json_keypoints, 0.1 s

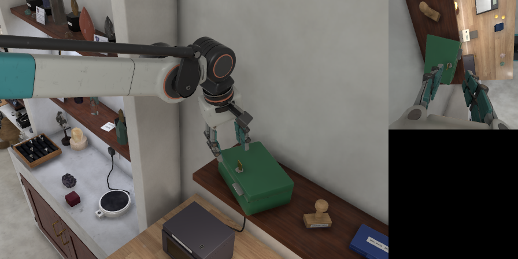R 773 40 180, 25 1 -97, -95 21 -24, 55. Camera 310 -521 767, 43 67 -60, 84 -54 1
{"arm": {"points": [743.0, 39.2, 296.2, 808.9, 32.5, 189.2, 737.4, 48.3, 170.8]}}

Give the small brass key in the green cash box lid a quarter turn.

{"arm": {"points": [710.6, 36.7, 303.7, 783.3, 30.9, 201.3, 713.6, 46.7, 178.4]}}
